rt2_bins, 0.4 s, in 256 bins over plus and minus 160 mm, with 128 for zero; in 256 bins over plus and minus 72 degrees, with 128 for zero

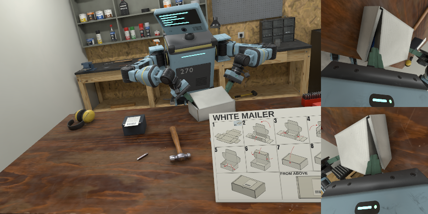R 512 -124 106, -5 57 -82, 4 -82 -58, 0. L 478 108 107, 13 -56 -82, 18 -80 57, 0. Base. Camera 1860 -388 633, -93 5 -37, 12 98 -15

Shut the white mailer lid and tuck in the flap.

0 115 109 140 128 127 128 255 139 147 144 128 128 128 254 128 128 128
